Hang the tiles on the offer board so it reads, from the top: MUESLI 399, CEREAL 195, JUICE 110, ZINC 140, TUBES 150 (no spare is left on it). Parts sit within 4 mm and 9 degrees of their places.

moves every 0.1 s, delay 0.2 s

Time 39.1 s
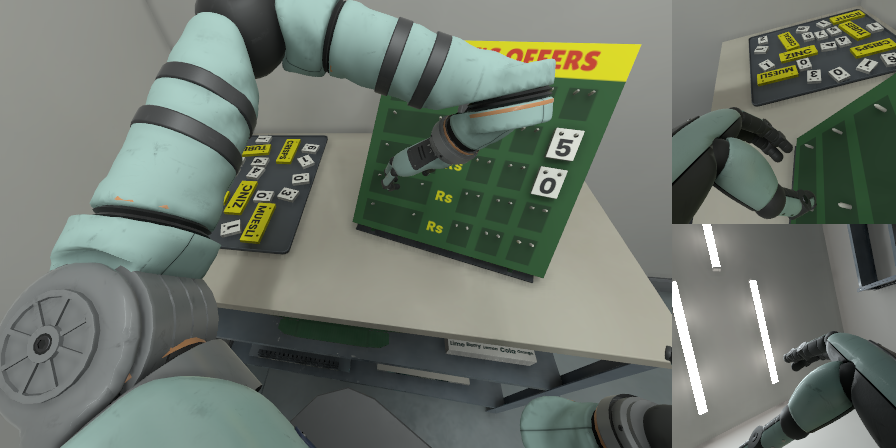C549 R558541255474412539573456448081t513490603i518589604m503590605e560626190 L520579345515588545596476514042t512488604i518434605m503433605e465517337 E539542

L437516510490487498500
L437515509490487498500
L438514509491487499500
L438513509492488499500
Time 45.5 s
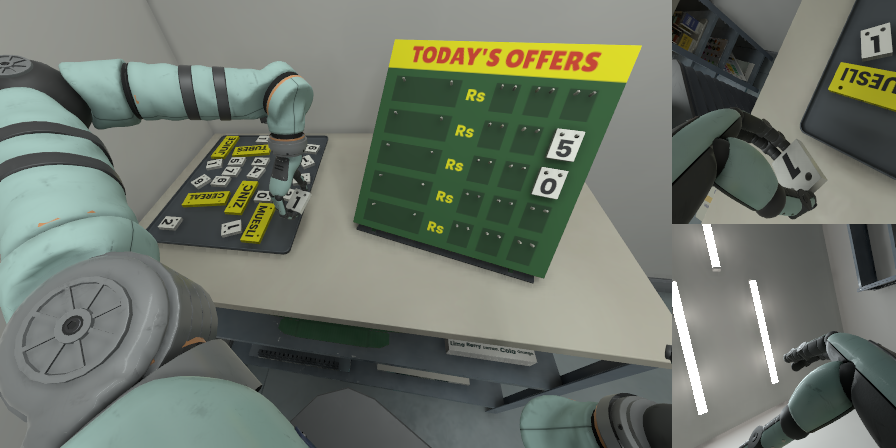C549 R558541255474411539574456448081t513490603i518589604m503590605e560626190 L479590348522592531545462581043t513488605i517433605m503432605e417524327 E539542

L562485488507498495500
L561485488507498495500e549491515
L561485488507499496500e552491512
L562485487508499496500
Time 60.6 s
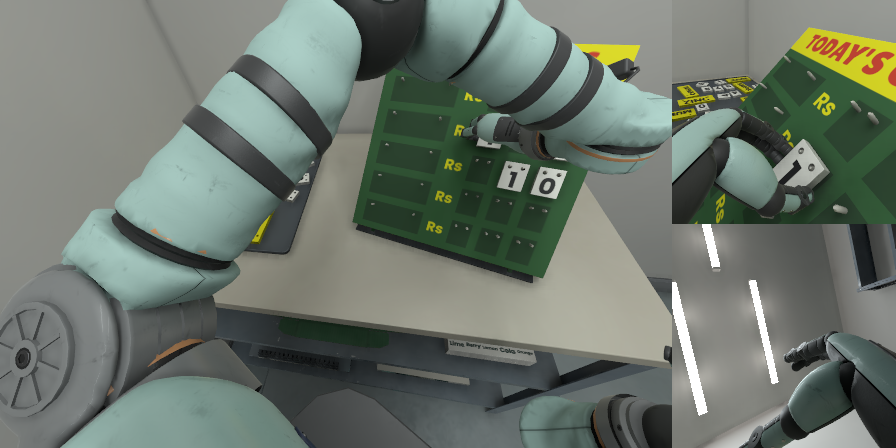C549 R558541255474411539574456448081t513490603i518589604m503590605e559626190 L564568358533563570591500458033t513484604i518439605m504439605e505512316 E539542

L499499500
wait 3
Lt501480495
hold
L498498500
hold
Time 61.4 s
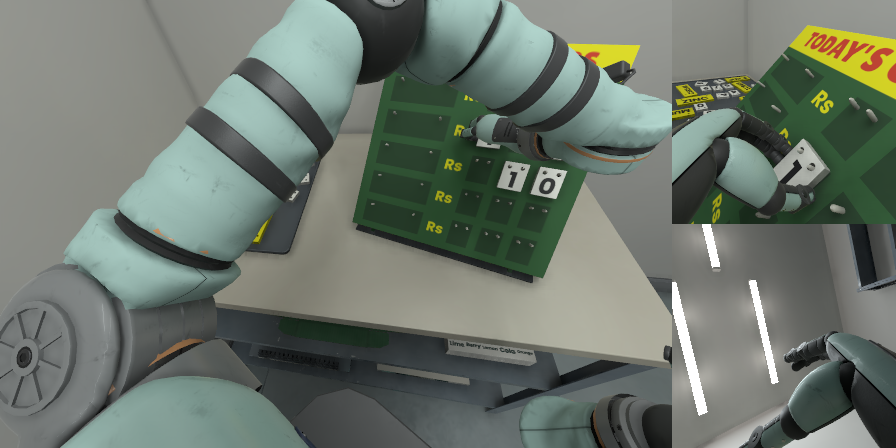C549 R558541255474411539574456448081t513490603i518589604m503590605e559626190 L564569359533563570591500458033t514484605i518439605m504439605e505512316 E539542

hold
Lt501485497i500510498m500505499
L498498499t500495499i500503499m500502499
Lt500501500i500499500m500499500
Lt500501500
Lt500501500i500498500m500498500
L498498499t500502500i500497500m500497500
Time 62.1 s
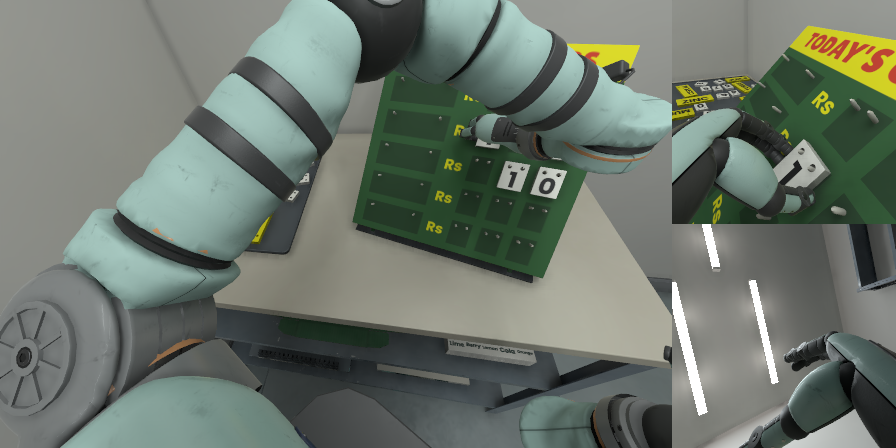C549 R558541255474411539574456448081t513490603i518589604m503590605e559626190 L564569359533563570591500458035t513486605i518438605m504438605e505512316 E539542

L497496496t500503500i500496500m500496500
L496493493
L494489489t500501500
L491486486i500499500e493491500
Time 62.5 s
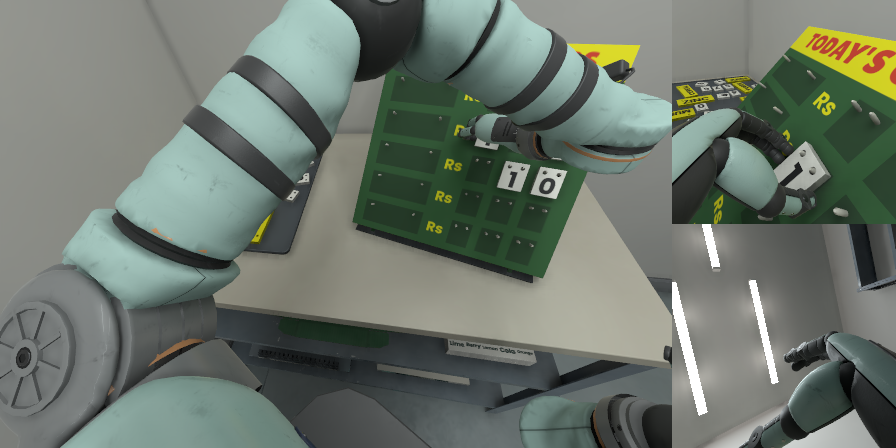C549 R558541255474411539574456448081t513490603i518589604m503590605e559626190 L563568358533563570591500458040t513488605i518436605m504435605e505511316 E539542

L485488487498497499500t500499500e491491502
L477492492495492498500
L467494496492488497500t500499500
L459497498490485496500
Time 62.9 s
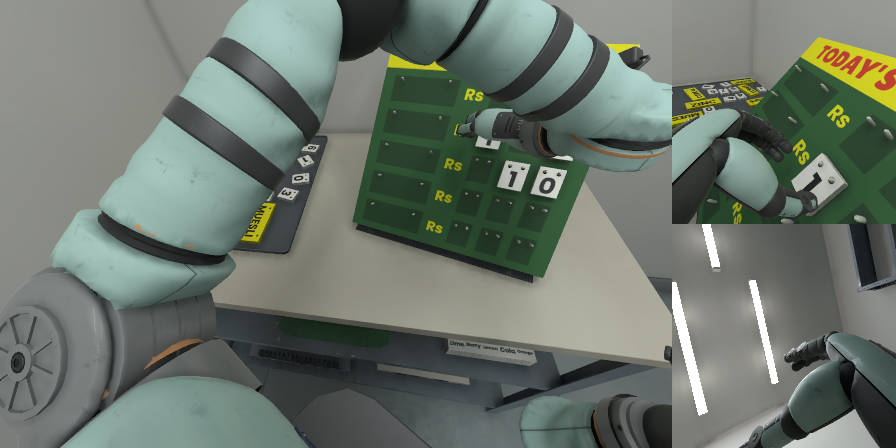C549 R558541255474411539574456448081t513490603i518589604m503590605e559626190 L559564353532564570591499459043t513489605i518434605m504434605e501506316 E539542

L451502502488482496500
L445505507487480496500
L442507510486479495500
L443509511486478495500
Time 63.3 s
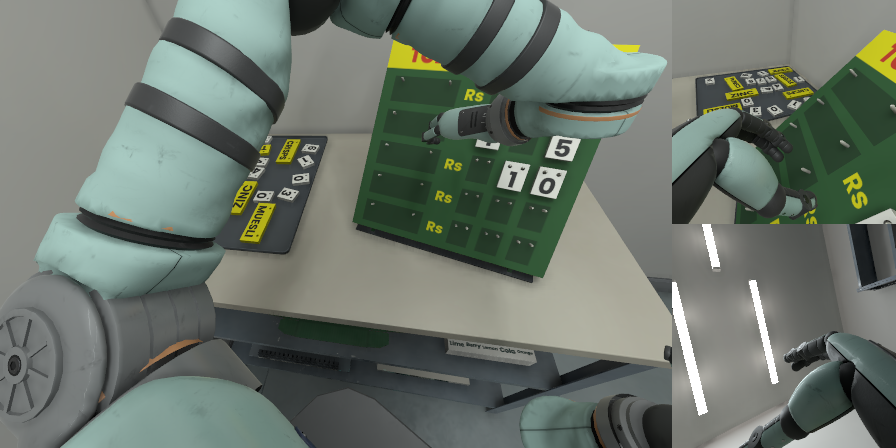C549 R558541255474411539574456448081t513490603i518589604m503590605e559626190 L542563352521572566597489481042t513489605i518434605m504434605e489503321 E539542

L444510512487478496500
L444511513487479497500
L445513514487480496500
L446516516487480496500
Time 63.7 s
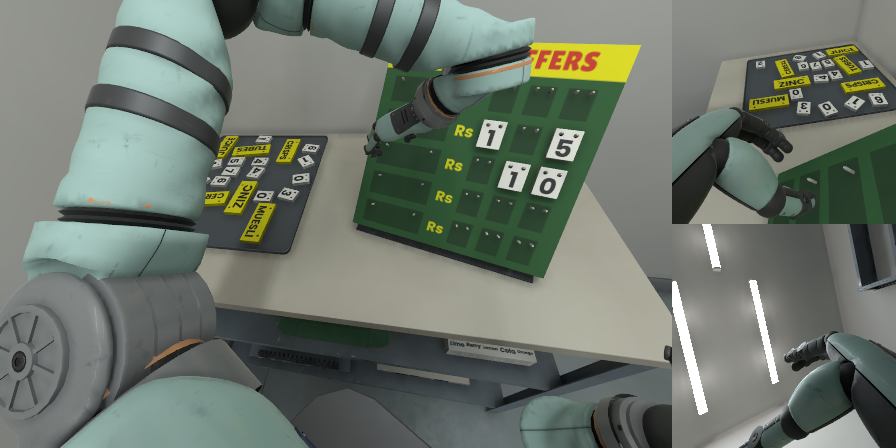C549 R558541255474412539573456448081t513490603i518589604m503590605e560626190 L517568357508583555597481515042t513488605i518434605m504434605e469504330 E539542

L449519519487479497500
L453523521487479497500
L457528523487480497500
L460532524488481497500
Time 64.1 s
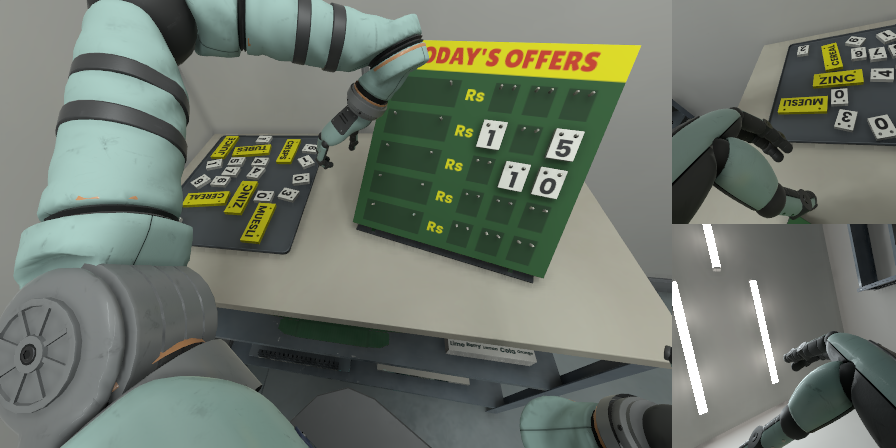C549 R558541255474412539573456448081t513490603i518589604m503590605e560626190 L493576364499593538586481548042t513488605i518434605m504434605e450511334 E539542

L461534524488481497500
L462535523489481497500
L465533519490483496500
L469530515492486496500
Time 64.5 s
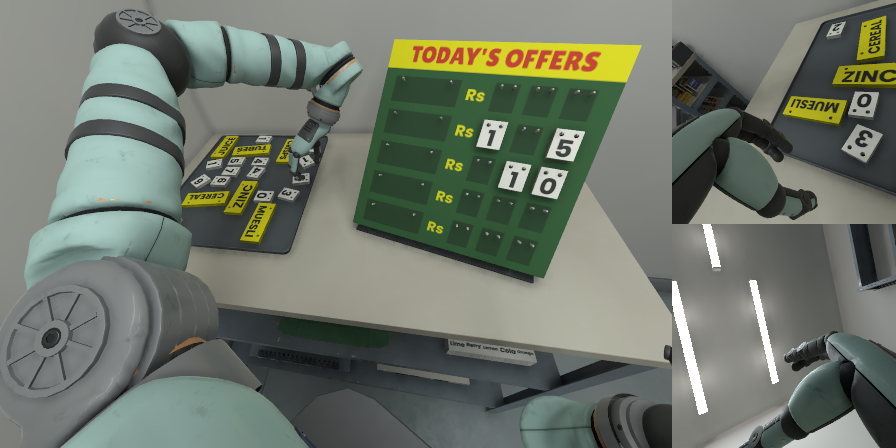C549 R558541255474412539573456448081t513490603i518589604m503590605e560626190 L474591374495598517566490575042t513488605i518434605m504434605e443521337 E539542

L476525511495489497500
L482521507496492498500
L488515503498494499500
L493509500499497499500
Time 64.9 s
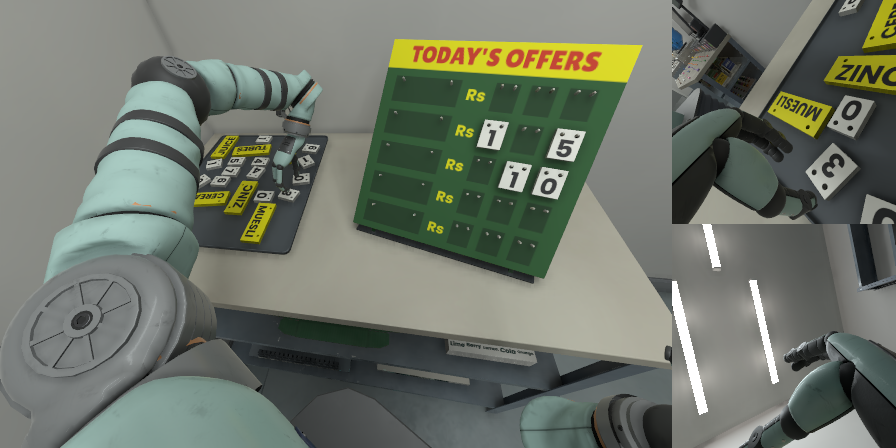C549 R558541255474412539573456448081t513490603i518589604m503590605e560626189 L461605381499600503546498589042t513488605i518434605m504434605e443533340 E539542

L497503499
hold
hold
hold
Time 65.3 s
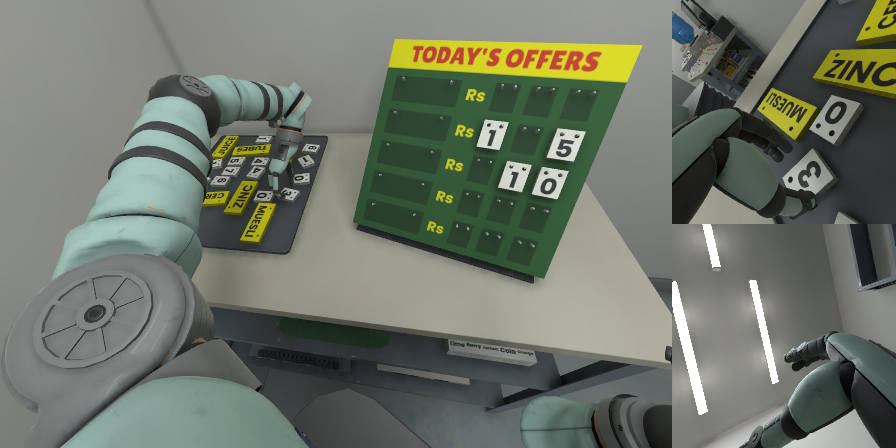C549 R558541255474412539573456448081t513490603i518589604m503590605e560626189 L457610382500600499541500591042t513488605i518434605m504434605e444538341 E539542

hold
L501498498
hold
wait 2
L501502498500499500500t500502500i500497500m500497500
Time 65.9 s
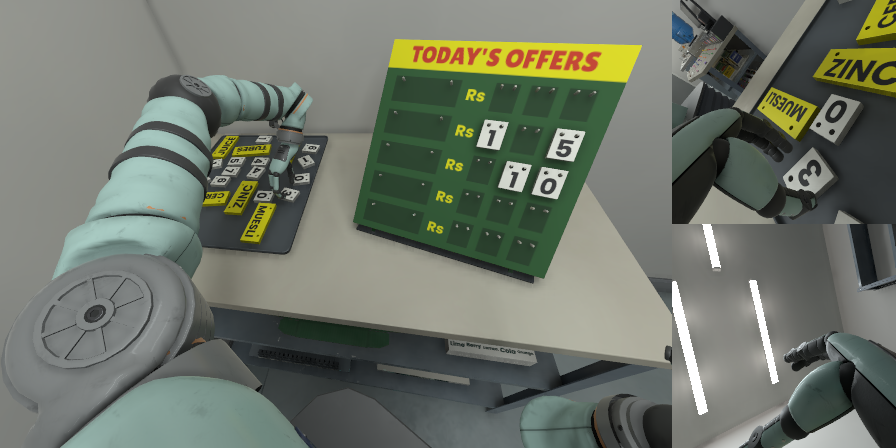C549 R558541255474412539573456448081t513490603i518589604m503590605e560626190 L457610382500600500541500591042t513488605i518434605m504434605e444538341 E539542

L502506498
L501507499
L501506498501500500500
L501505498
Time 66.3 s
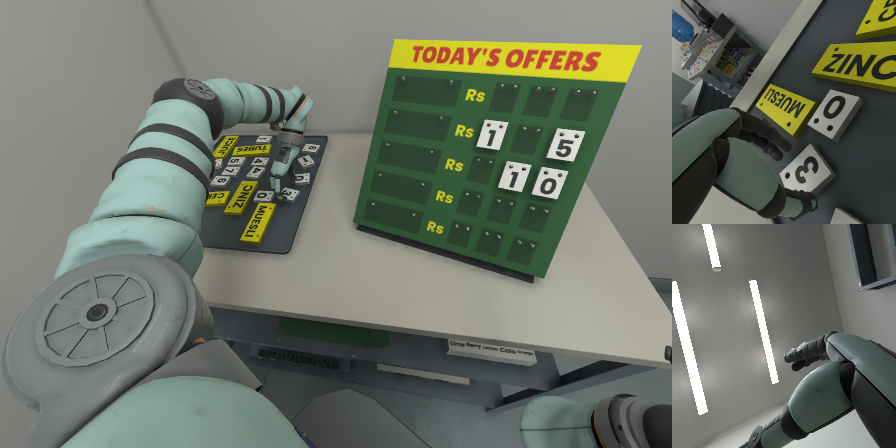C549 R558541255474412539573456448081t513490603i518589604m503590605e560626190 L457613382500600499541500591046t513490605i518431605m504431605e445539342 E539542

L500503498
L500501498
hold
hold
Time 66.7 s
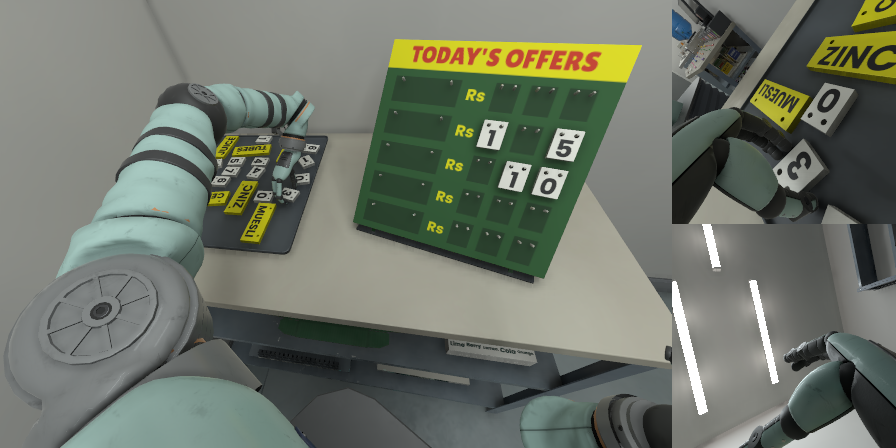C549 R558541255474412539573456448081t513490603i518589604m503590605e560626190 L458615382500600500541500591046t513490605i518431605m504431605e445541342 E539542

hold
L500499498t500495500i500505500m500505500
hold
L500499499t500495500i500505500m500505500
Lt500495500i500505500m500505500
L500496498t500496500i500505500m500505500
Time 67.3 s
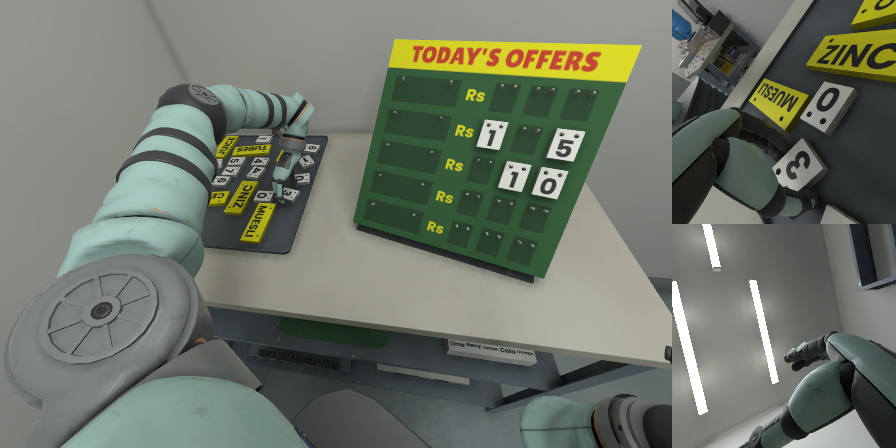C549 R558541255474412539573456448081t513490603i518589604m503590605e560626190 L458616382500600500541500591039t513487605i518435605m504435605e445541342 E539542

L500493498t500501500i500505500m500505500
L500490499t500496499i500502499m500501499
L501486498t501487498i500506499m500502499
L506480498502497499500t501479496i500509498m500503499
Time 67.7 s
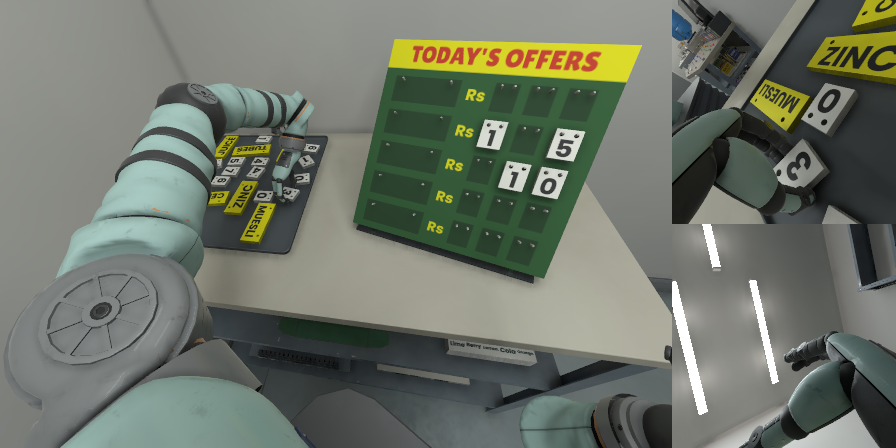C549 R558541255474412539573456448081t513490603i518589604m503590605e560626190 L457615382500600500541500591035t513486605i518438606m504438606e445540342 E539542

L513474499504493497500t501480495i500511497m500505498
L521468498505489496500t501480495i499513497m500508498
L528462498507485494500
L534456496509482493500
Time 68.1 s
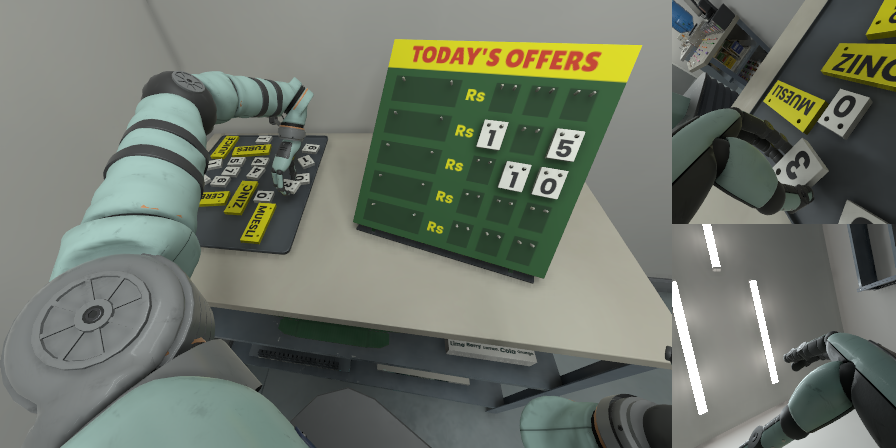C549 R558541255474412539573456448081t513490603i518589604m503590605e560626190 L460607382502600503536496593033t513483604i518438605m504437605e443535341 E539542

L538451494509480492500
L539450491509480491500
L539449489509479490500
L539450486509479489500
